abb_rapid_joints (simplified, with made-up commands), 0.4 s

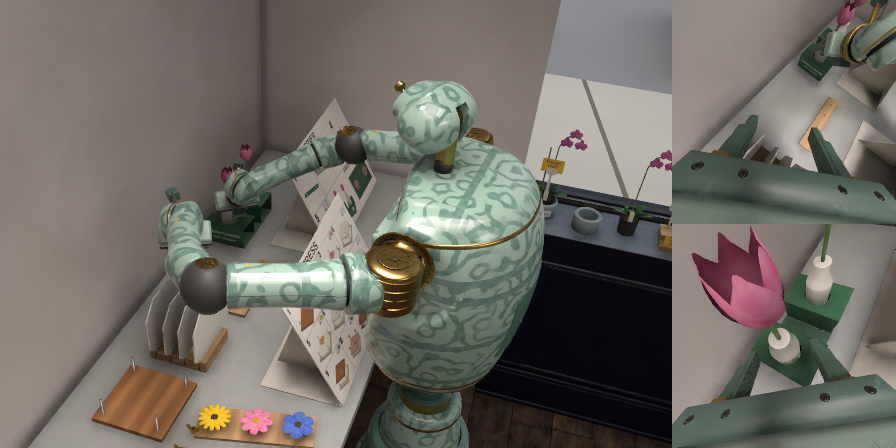R joints 79 14 -100 55 67 -88 127, 659 -222 112, 49 -46 -74, -69 -72 -1, 70. L joints 97 37 -105 90 108 -43 6, 575 93 233, 35 -53 -77, -83 -56 1, 70. Torso joints 429. Base. Camera -263 1214 1303, 32 -74 -59, -91 -42 4
T_ROB_R: MoveAbsJ [78.5,14.0,-100.1,55.0,66.8,-87.5,127.1], v10, fine, tool0;
T_ROB_R: g_MoveTo 70.0;
T_ROB_L: MoveAbsJ [96.9,37.2,-105.3,90.2,108.5,-43.3,5.6], v10, fine, tool0;
T_ROB_L: g_MoveTo 70.2;
Set_torso [428.6];
Set_base [0.0,0.0,0.0];

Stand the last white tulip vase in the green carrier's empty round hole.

T_ROB_R: MoveAbsJ [84.1,17.8,-96.9,73.4,77.0,-107.0,140.1], v300, fine, tool0;
T_ROB_L: MoveAbsJ [96.9,37.2,-105.3,90.3,108.4,-43.3,5.7], v10, fine, tool0;
